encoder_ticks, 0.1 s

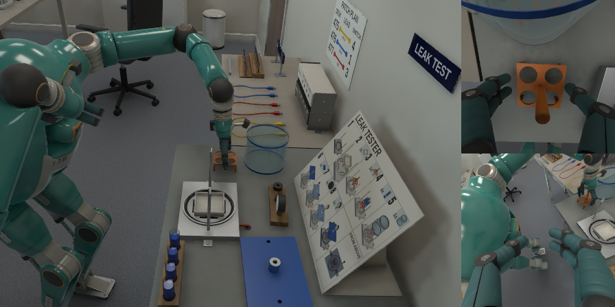R joints 75 68 10 125 -46 92 -85, 320 -141 345, -14 77 -62, 96 -3 -26, 34, tips 0 -26 145, 12 25 147, -12 25 147. L joints 110 67 -84 97 -92 76 -19, 567 210 36, 10 3 -99, 26 -97 0, 86, tips 0 52 145, 12 -51 147, -12 -51 147. Torso joints 360. Base. Camera 797 -786 775, -17 80 -58, 97 25 6
2906,2820,2163,3472,1530,3096,1084,34,0,-26,145,12,25,147,-12,25,147,3295,2805,1092,3157,1000,2914,1834,86,0,52,145,12,-51,147,-12,-51,147,360,0,0,2048

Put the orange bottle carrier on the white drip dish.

2906,2820,2163,3472,1530,3096,1084,34,0,-26,145,12,25,147,-12,25,147,3295,2805,1092,3157,999,2913,1835,81,0,48,145,12,-47,147,-12,-46,147,360,0,0,2048
